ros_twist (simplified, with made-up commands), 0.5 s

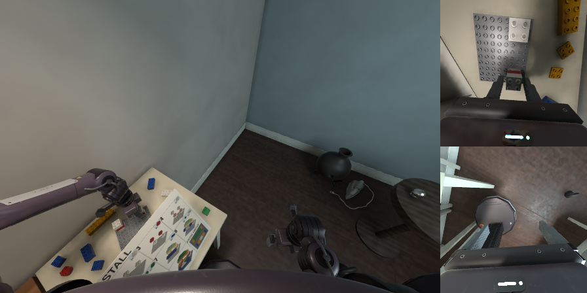R 242 -250 117, 0 0 -100, 0 -100 0, 110. L 393 385 62, 0 0 -100, 79 61 0, 43. Base. Camera 132 1 804, 67 -1 -75, -2 -100 0

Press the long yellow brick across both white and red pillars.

right_twist: {linear: {x: -0.001, y: 0.000, z: 0.000}, angular: {x: 0.00, y: 0.00, z: 0.00}}
right_gripper: {position: 0.110}
left_twist: {linear: {x: -0.002, y: 0.011, z: 0.055}, angular: {x: 0.00, y: -0.02, z: 0.02}}
left_gripper: {position: 0.050}
cmd_vel: {linear: {x: 0.000, y: 0.000}, angular: {z: 0.000}}
